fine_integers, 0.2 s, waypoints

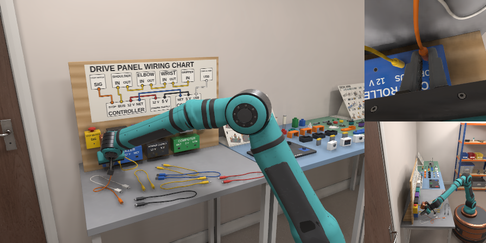R 708 680 57, 73 16 -66, -22 98 0, 11. Camera -416 562 517, 95 -20 -24, -22 -98 -4
70805,68039,5713,-2558,22862,1137,1060

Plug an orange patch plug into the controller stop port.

71409,68137,5819,-2663,22865,1172,28
